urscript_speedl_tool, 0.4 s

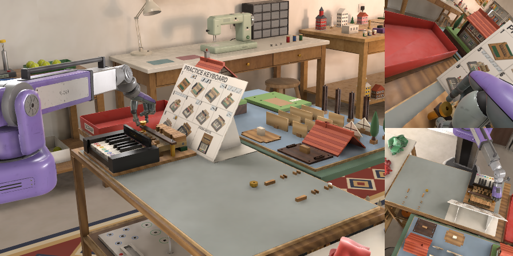R -213 616 1972, -1 100 -2, 62 2 78, 15, tips 15 23 122, 15 72 123, 7 36 86, -9 31 78, -18 32 70. Base. Camera 714, -1 31 95, 100 4 0

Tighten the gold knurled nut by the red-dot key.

speedl(in_tool([-0.002, 0.000, 0.001, 0.00, -0.01, -2.01]), a=5)
rq_move(212)
set_thumb([0.000, 0.000, 0.000])
set_index([0.000, 0.000, 0.000])
set_middle([0.000, 0.000, 0.000])
set_ring([0.000, 0.000, 0.000])
set_little([0.000, 0.000, 0.000])
set_base([0.000, 0.000, 0.000])
